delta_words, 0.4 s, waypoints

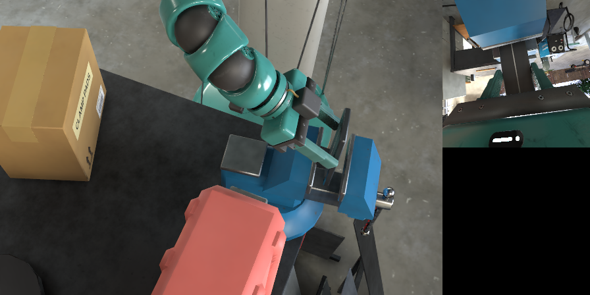R 165 731 426, 74 65 -18, 24 0 97, 60. Camera 973, -1 87 49, 100 1 0

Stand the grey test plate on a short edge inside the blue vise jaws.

R left 1 down 34 tipaway 0 close 10
